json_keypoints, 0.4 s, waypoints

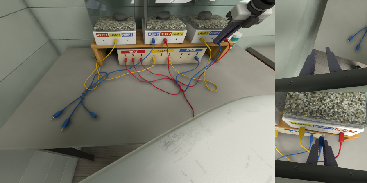R 425 -663 178, 41 -19 -89, -42 -91 0, 14. L 416 380 216, 38 0 -93, 0 -100 0, 30. Base. Head -27 51. Camera 138 -35 414, 56 -29 -78, -45 -89 0
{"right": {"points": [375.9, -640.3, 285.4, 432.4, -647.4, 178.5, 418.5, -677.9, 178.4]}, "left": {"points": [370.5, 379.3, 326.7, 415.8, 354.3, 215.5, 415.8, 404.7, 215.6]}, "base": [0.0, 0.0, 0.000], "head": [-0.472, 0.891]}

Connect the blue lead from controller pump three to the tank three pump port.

{"right": {"points": [386.6, -643.7, 285.6, 441.2, -657.1, 179.1, 432.7, -675.7, 179.1]}, "left": {"points": [370.6, 379.2, 326.6, 415.9, 354.3, 215.5, 415.9, 404.7, 215.6]}, "base": [-0.1, 0.0, 0.000]}
